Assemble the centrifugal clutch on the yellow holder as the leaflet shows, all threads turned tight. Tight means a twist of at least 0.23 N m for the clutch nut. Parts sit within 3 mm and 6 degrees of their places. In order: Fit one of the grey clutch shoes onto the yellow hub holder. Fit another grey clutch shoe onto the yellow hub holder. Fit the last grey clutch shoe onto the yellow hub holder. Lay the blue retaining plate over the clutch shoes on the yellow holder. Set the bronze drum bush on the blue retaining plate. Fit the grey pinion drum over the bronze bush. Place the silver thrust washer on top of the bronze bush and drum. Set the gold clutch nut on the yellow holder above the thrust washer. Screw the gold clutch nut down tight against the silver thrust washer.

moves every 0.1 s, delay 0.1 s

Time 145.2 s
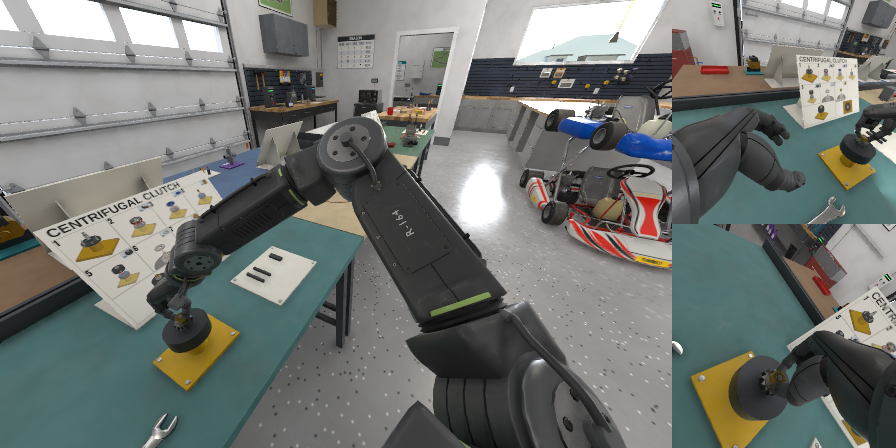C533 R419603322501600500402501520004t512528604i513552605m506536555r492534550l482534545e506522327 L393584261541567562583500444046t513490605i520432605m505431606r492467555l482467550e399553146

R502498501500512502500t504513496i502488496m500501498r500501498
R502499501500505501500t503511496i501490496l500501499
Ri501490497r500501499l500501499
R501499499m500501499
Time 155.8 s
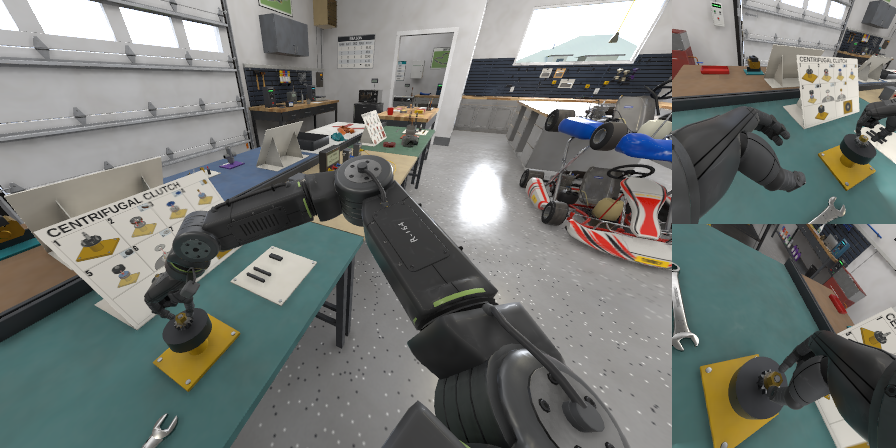C533 R418601322503600502410503457013t513522604i513557606m505537560r492534554l482533548e510546337 L393584261541567562583500444046t513490605i520432605m505431606r492467555l482467550e399553145

R501504499497444502500l500500501
R501502498497466502500m500500501l500500501
R502501498l500500501
Rm500499501
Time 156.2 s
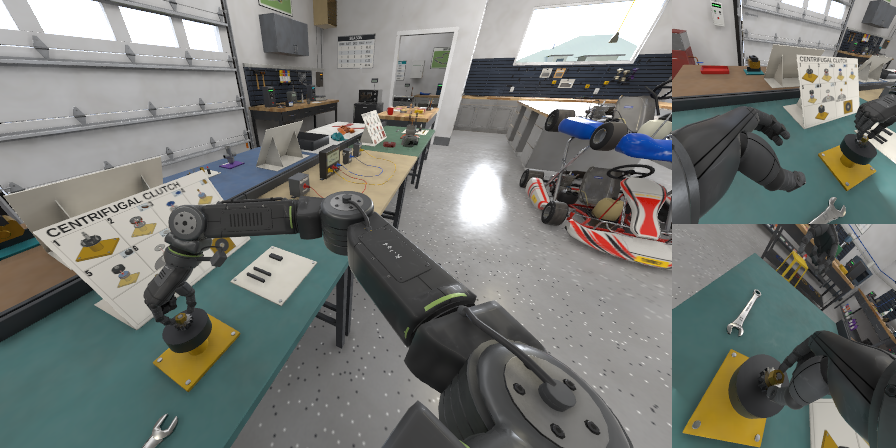C533 R418602322500600500439500421013t513522604i513557606m505537561r492534555l482533549e504556335 L393584261541567562583500444046t513490605i520432605m505431606r492467555l482467550e399553145

hold
hold
R501499500500502500500t499503500i500496500
R501499500500505500500i500496499
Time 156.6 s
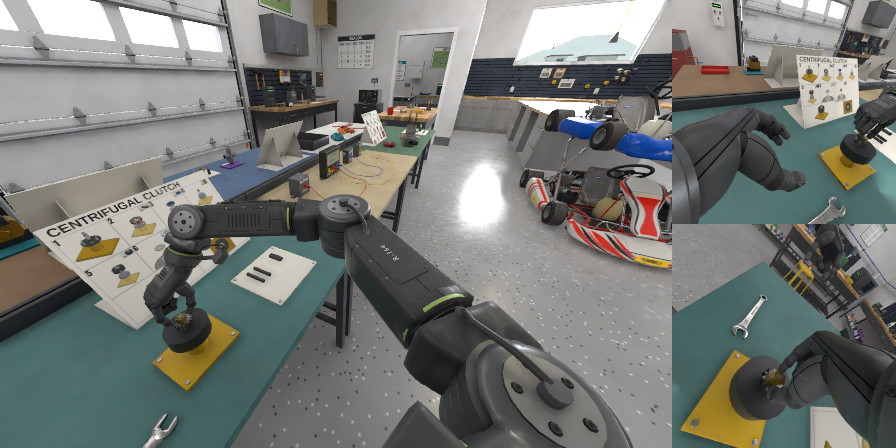C533 R418603322500600500440500420010t513523604i513555606m506536562r492534555l482533550e503556335 L393584261541567562583500444046t513490605i520432605m505431606r492467555l482467550e399553145

R501499500500512500500t501513497i502487496m500500499r500500498l501500499e508493503
R502499500500520500500t503522492i504477491m500500497l501500498
R502500500501532500500t503524490i504476489r500500497
R502499500501544500500t503525489i504474488m500500497l500500498
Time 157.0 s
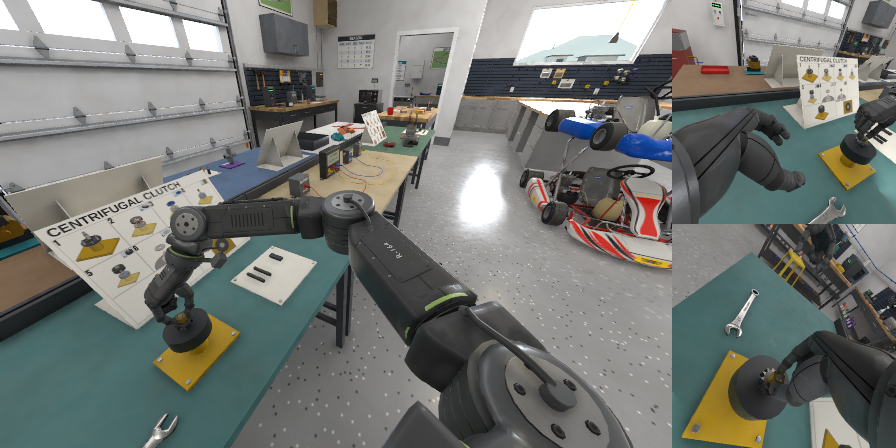C533 R418603322501600500427501432004t512528604i516552605m506537560r492534553l483533548e507553337 L393584261541567562583500444046t513490605i520432605m505431606r492467555l482467550e399553145

R502499500500554501500t504525488i502474486m500500497r500500498l500500498e521462503
R502499500500560501500i504474487r500500498
R503499500499563502500t505523490i504477489m500500497r500500498l500500498e502446489
R503499499499563502500t505521491i504479491r500500498e496467491
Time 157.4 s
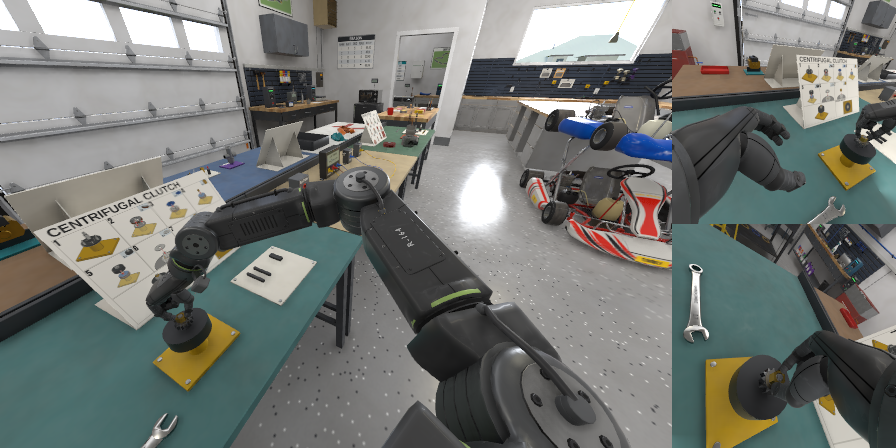C533 R418603322502600501401502486003t511528603i514551604m506537556r492534551l482533546e511540336 L393584261541567562583500444046t513490605i520432605m505431606r492467555l482467550e399553145

R503499499499565502500t505519493i503481492m500500498r500500498l500501498e489485492
R502499499500570502500t505517494i503482493m500500498r500500498
R501499500501576502500t505515495i503483494r500501498e461490479
R501499499502580501500t504513495i502484494m500501498l500501499e448480466
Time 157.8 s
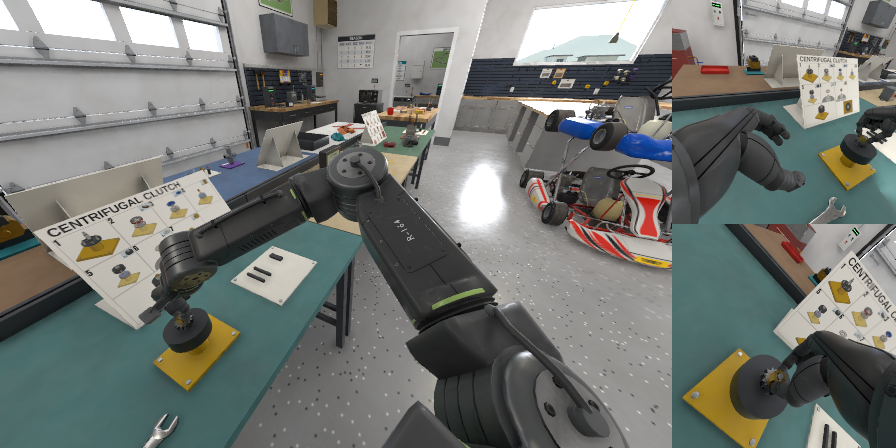C533 R419603321502600499417502555004t512528603i515552605m506537554r492534548l482534544e506535333 L393584261541567562583500444046t513490605i520432605m505431606r492467555l482467550e399553145

R501499499502578501500i501485494e443477457
R501499499502558500500r499501499
R501499499502534500500t504517494i502484494
Rt505521492i503481492
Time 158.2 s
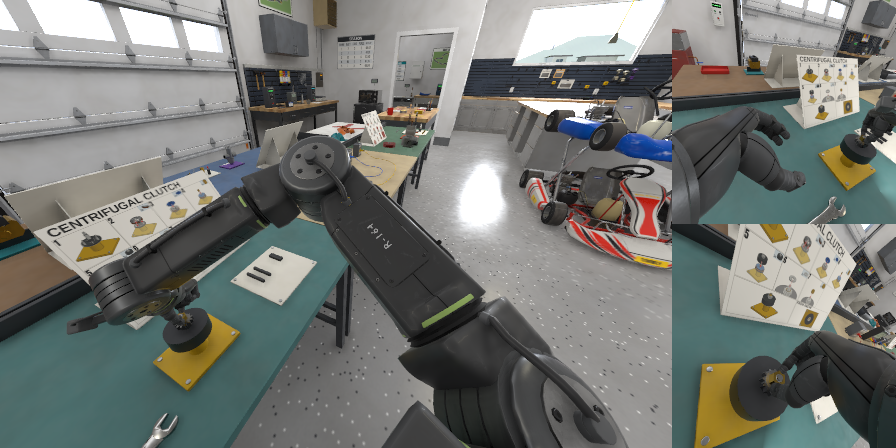C533 R419603322500600499470501595005t512527604i513551604m506538552r491535547l482535543e493529323 L393584261541567562583500444046t513490605i520432605m505431606r492467555l482467550e399553146

Rr500501499
Rt505518493i503484493
Rt504511497i501491497
Rt503506499i501495499
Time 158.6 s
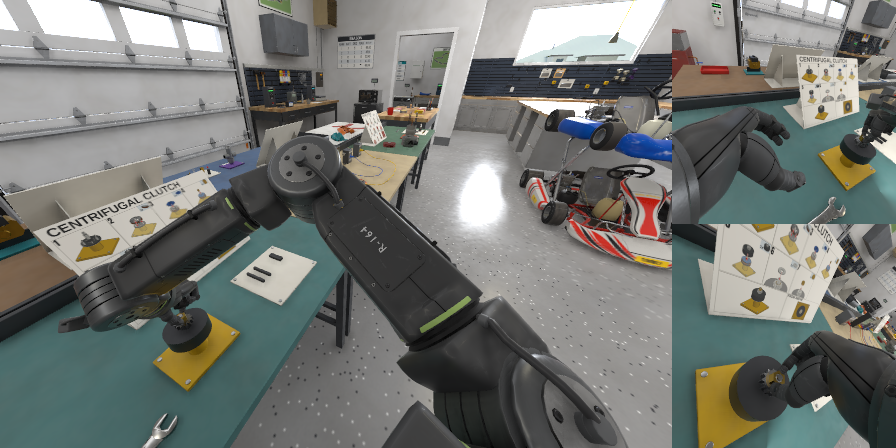C533 R419603322500600500475500597005t512527604i513551604m506538552r491536547l482535543e491529322 L393584261541567562583500444046t513490605i520432605m505431606r492467555l482467550e399553145

R501497500500496500500t501502500i500498500
R501496500500490500500t499500500i500499500e506495502
R502495500500478500500t499499499i500500499e515494508
R502494500500465500500t500499499i500501499e525495515
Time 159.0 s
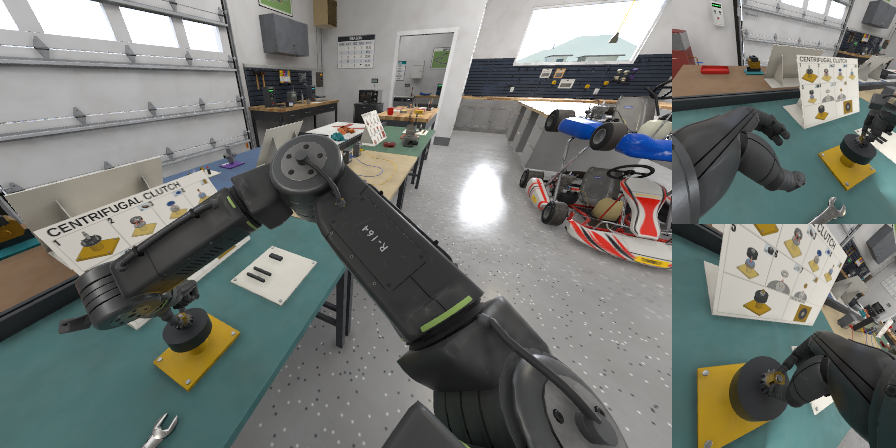C533 R419602322501600500462500592008t512524604i513553605m506538552r491536547l482535543e493528322 L393584261541567562583500444046t513490605i520432605m505431606r492467555l482467550e399553145

R502495500500452500500t500499500e534499522
R502498500500443500500t500499500e538505525
R502502500500438501500
R502505500500439501500t500499500m500500502r500499501l500500501e533514522
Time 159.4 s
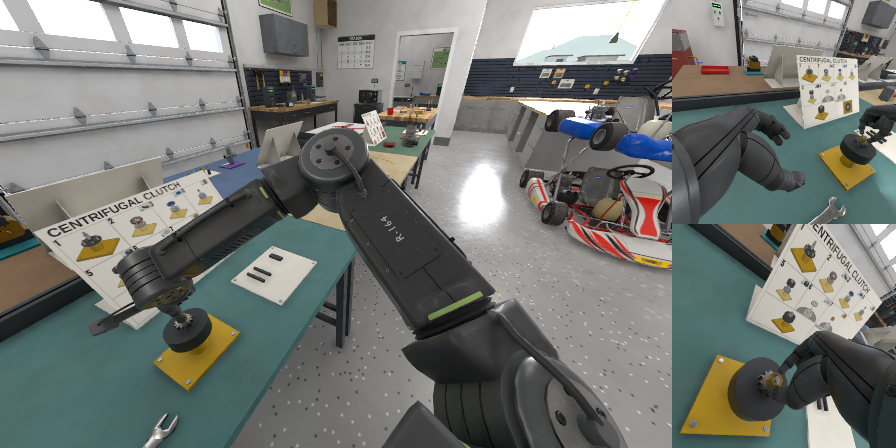C533 R418602321502600500421501562010t512524604i513554604m506538552r491536547l482535543e503529329 L393584261541567562583500444046t513490605i520432605m505431606r492467555l482467550e399553145

R502504501500455502500
R501502501500474502500
hold
hold
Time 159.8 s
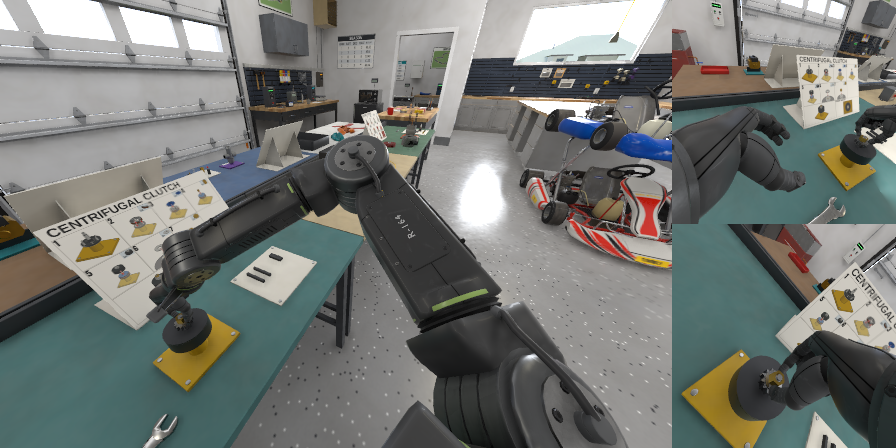C533 R418603322500600501404500527010t512523604i513554604m506538554r492535548l481535544e509531333 L393584261541567562583500444046t513490605i520432605m505431606r492467555l482467550e399553145

Ri500500501m500500501r500500501l501499501
Rt500499501i500502501m500501503r500499503l500499503
Rt501501501i500500501m499499508r500499507l501498506
R502499500500502500500t501504500i500497500
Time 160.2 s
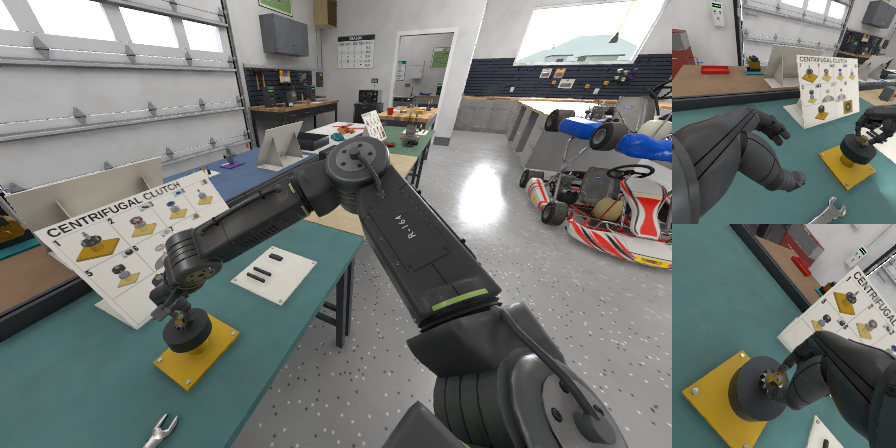C533 R418603322500600500404500527011t512522604i513556605m506537558r492534551l482533547e509532333 L393584261541567562583500444046t513490605i520432605m505431606r492467555l482467550e399553145

R502499500500504500500t501507498i501493498m500499504
R502499500500511500500t500502500i500498500m500500501l500500501
R501499499500519500500t500506498i501493498
R501499499500532500500t502516495i503483494m500500498r500500498l500500498e484493490
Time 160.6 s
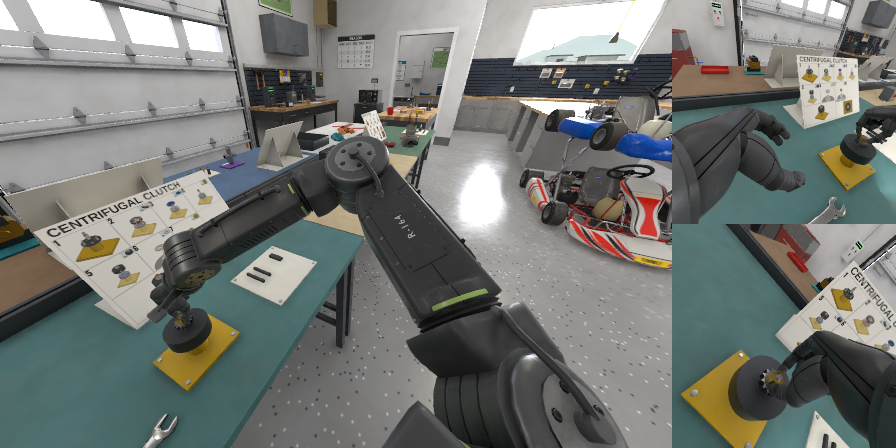C533 R419603322500600500407500536006t513526604i513553605m505536562r492534555l482533550e508531332 L393584261541567562583500444046t513490605i520432605m505431606r492467555l482467550e399553145

R501500499500543500500t503526489i505474488m500500497
R501499499500547500500r500500498l501500498
R502499499501544500500t504523490i504476489m500500497r500500498l501501498e471495482
R502499500501531501500t505521492i504479491r500500498
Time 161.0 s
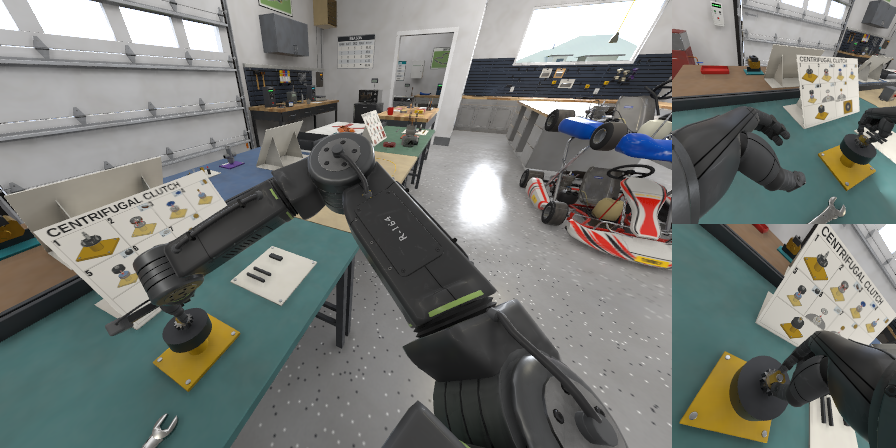C533 R419603322501600499436501577003t511528604i513551605m505537558r492534552l483533547e501529328 L393584261541567562583500444046t513490605i520432605m505431606r492467555l482467550e399553145

Rt505518493i504481492m500500497r500500498l500500498
Rt504515495i503484494r500500498l500500498
Rt503513496i499487495m500500497r500500498
Rt506515495i496484493r500500498l500500498
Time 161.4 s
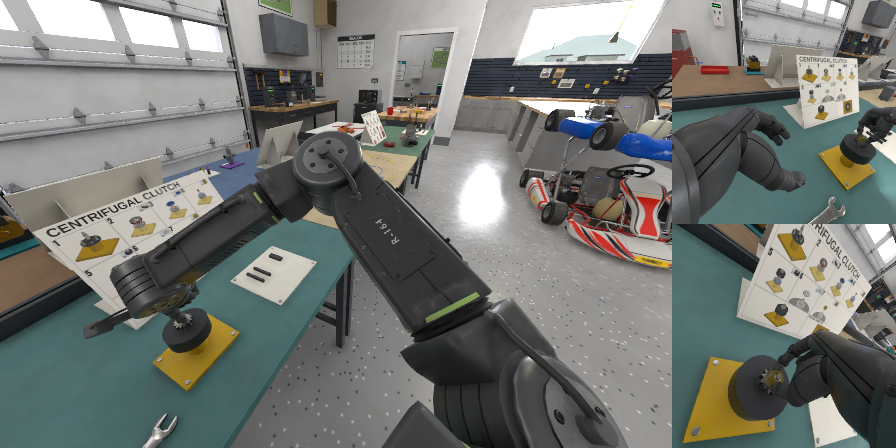C533 R419603321500600500444500583003t510528604i516551605m505537555r492534550l482533545e498529326 L393584261541567562583500444046t513490605i520432605m505431606r492467555l482467550e399553145

Rt507515495i500485494r500501498l500501498
Rt505511497i501490497
R502498500500498500500t501504499i500496499r500500501l500500501
R501496499500495500500t498500500i500501500m500500501
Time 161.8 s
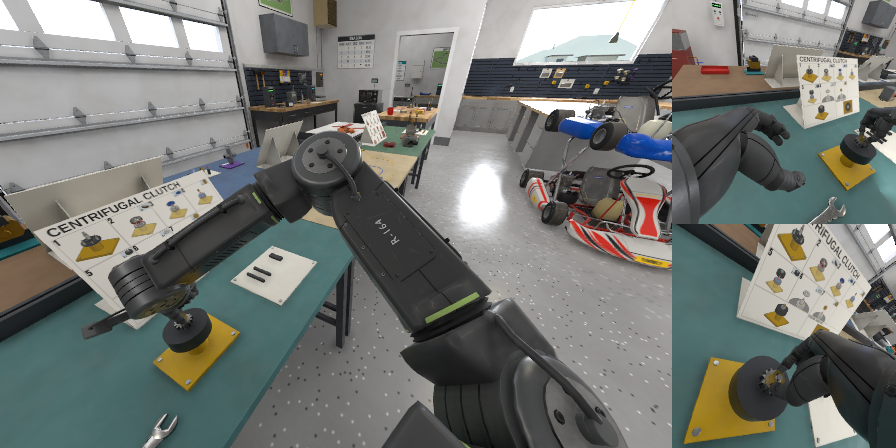C533 R419603322500600500443500582005t512527604i514552605m505536554r492535548l482534544e498529326 L393584261541567562583500444046t513490605i520432605m505431606r492467555l482467550e399553145

R501495500500490500500t498499500
R501494500500484500500t499498500i501501500
R501496500500478500500t500498500i501502500
R502498500500475500500t500498500e515502509
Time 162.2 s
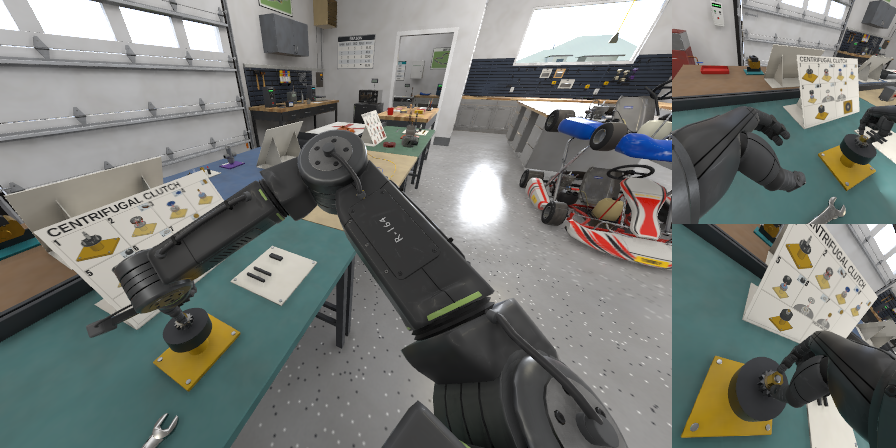C533 R419601322500600500430500571008t511524604i515555605m505537555r492534550l482534545e501529328 L393584261541567562583500444046t513490605i520432605m505431606r492467555l482467550e399553145

R501502500500474500500t500497500i499502500m500500501r500500501l500500501
R501505501500475500500t501498500m500500504r500500503
R501505500500482501500i498501500m500500505l500500501
Rt502499500m500500505r500500503l500500501
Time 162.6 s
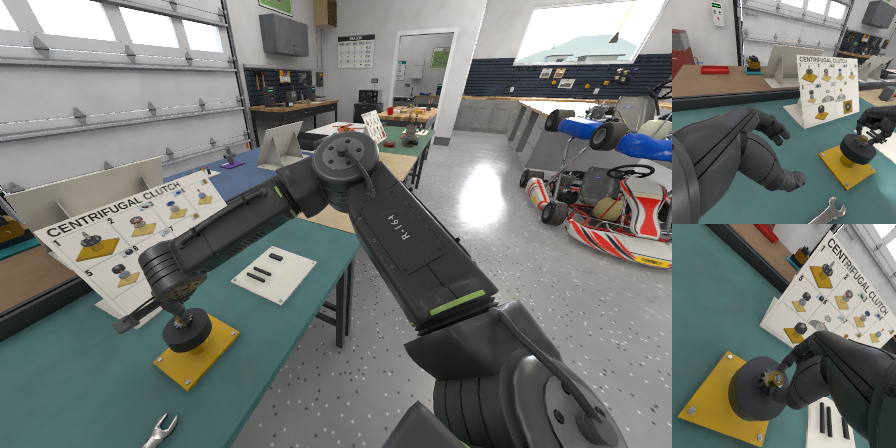C533 R418603322501600500415500553011t511522604i514556605m505536558r492534552l482534546e505530331 L393584261541567562583500444046t513490605i520432605m505431606r492467555l482467550e399553145

Ri499501500l500500501
R502500500499498500500m500500502r500500502l500500501
Rr500500502l500500501
Rl500500501
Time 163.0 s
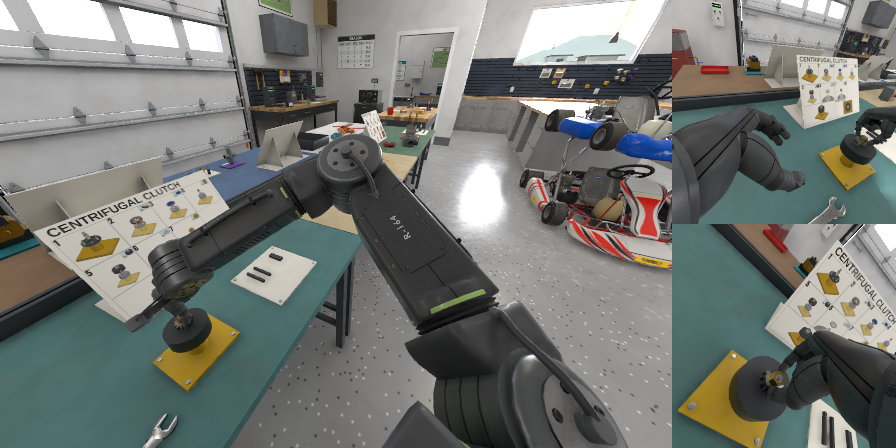C533 R419603322500600500413500550012t513522604i513557605m505536562r492534554l481534547e506531331 L393584261541567562583500444046t513490605i520432605m505431606r492467555l482467550e399553145

R501499500500500500500l501499503
Rt500502500i500497500
Rt500504500i500495500
Rt500504500i500495500
Rt500504500i500495500
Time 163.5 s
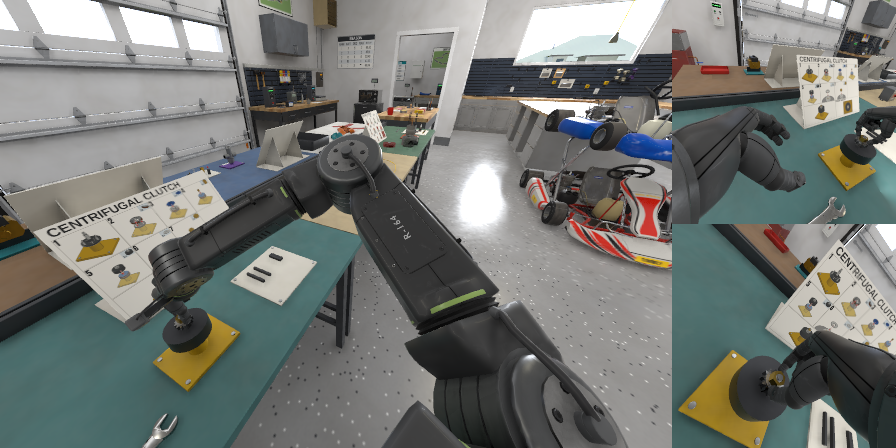C533 R418603322500600500413500550008t513524604i513554606m505536562r492534555l482533550e506531331 L393584261541567562583500444046t513490605i520432605m505431606r492467555l482467550e399553145

Rt500504499i500495498
Rt501515495i502484494m500500499r500500498l500501498
Rt503525489i505474488m500500497l500500498
Rt503528487i506472486r500500497l501500498
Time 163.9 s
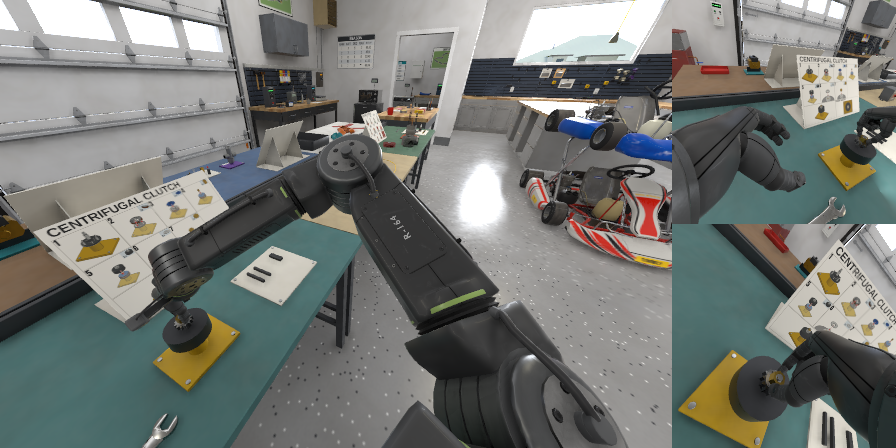C533 R418603322500600500413500550005t513526604i513551605m505536561r492534554l482533549e506531331 L393584261541567562583500444046t513490605i520432605m505431606r492467555l482467550e399553145

Rt503528487i506472486m500500497l501500498
Rm500500497r500500498
Rr500500498l500500498
R502499500500502500500m500500497r500500498l500500498
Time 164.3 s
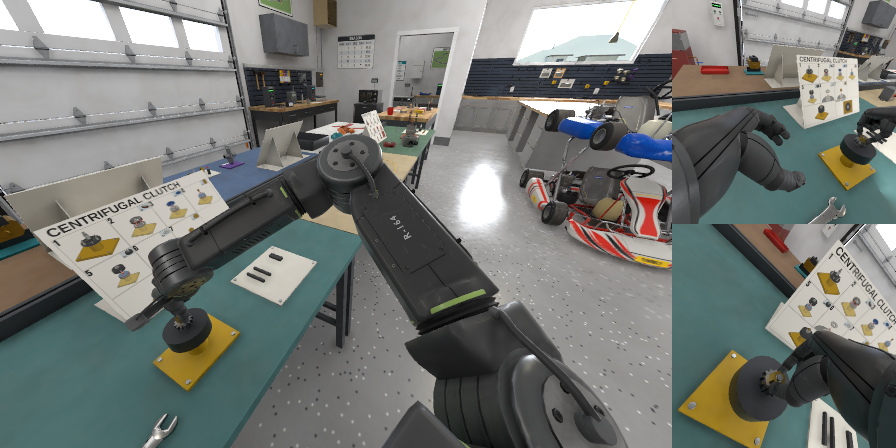C533 R418603322500600500413500550004t513527604i513551605m505536557r492534551l483533546e506531331 L393584261541567562583500444046t513490605i520432605m505431606r492467555l482467550e399553145

R502499500500505500500
R502499500500511500500m500500498r500500498l500500498
R502499499500518500500e487496492
R502499499500528500500m500501498r499501498l500501499
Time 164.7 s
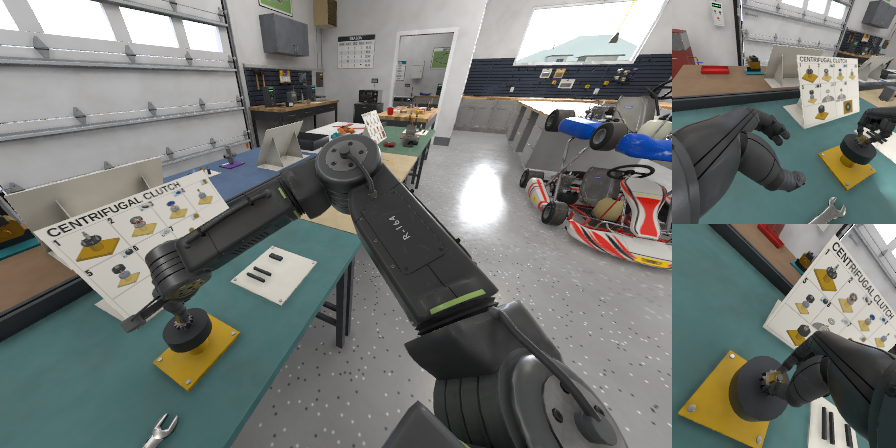C533 R419603322500600500418500558004t512527604i513551605m506537554r492534549l482533544e505530331 L393584261541567562583500444046t513490605i520432605m505431606r492467555l482467550e399553145

R502500499500538500500
R502500500500550500500e465497478
R502500500500558500500e458496470
R502499499501547500500e464494471
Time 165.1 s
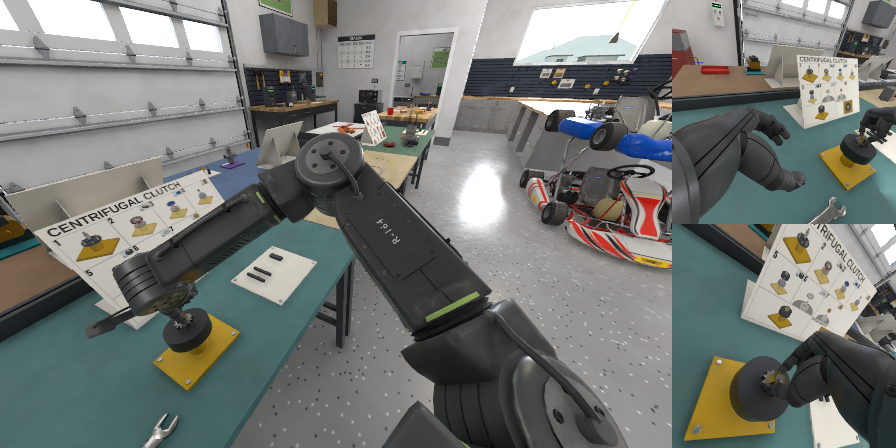C533 R419603322500600499454501589004t511527604i513550605m506537553r491535548l482534544e496529325 L393584261541567562583500444046t513490605i520432605m505431606r492467555l482467550e399553145

R502499499501530500500t506528487r500501499l500501499
Re487495487
hold
R502499500500502500500
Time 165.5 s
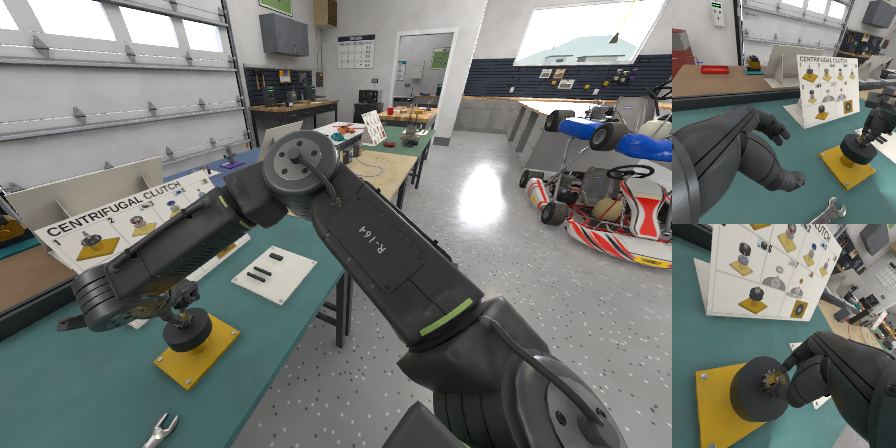C533 R419603322500600500479500598004t511527604i513550605m506537553r491536547l482535543e490527319 L393584261541567562583500444046t513490605i520432605m505431606r492467555l482467550e399553145

hold
hold
hold
R502498500500496500500t504515495i503486495
R502497499500490500500t500501500i500499500
